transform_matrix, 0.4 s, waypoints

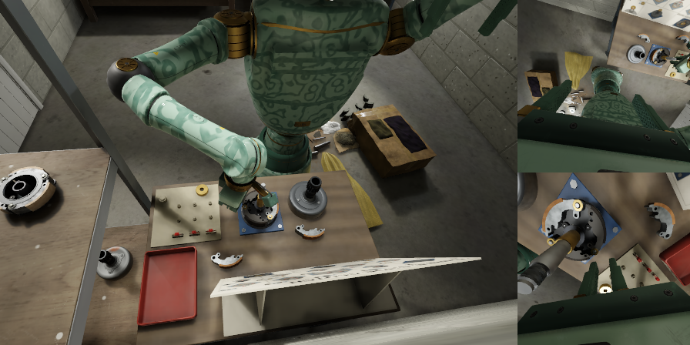R 476 -268 929, -4 -8 -100, 85 -53 0, 21. L 373 139 1322, 3 -1 -100, 0 -100 1, 110. Base. Camera 781 -286 1527, -55 12 -83, 14 99 6
right matrix: 0.529 0.847 -0.043 0.476 0.844 -0.531 -0.077 -0.268 -0.088 0.005 -0.996 0.929; gripper: 0.021
left matrix: 1.000 0.003 0.026 0.373 0.004 -1.000 -0.007 0.139 0.026 0.008 -1.000 1.322; gripper: 0.110
base: 0.000 0.000 0.000

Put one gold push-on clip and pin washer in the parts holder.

right matrix: 0.374 0.927 -0.010 0.475 0.927 -0.374 -0.011 -0.245 -0.014 -0.005 -1.000 0.923
left matrix: 1.000 0.003 0.027 0.374 0.003 -1.000 -0.007 0.139 0.027 0.007 -1.000 1.321
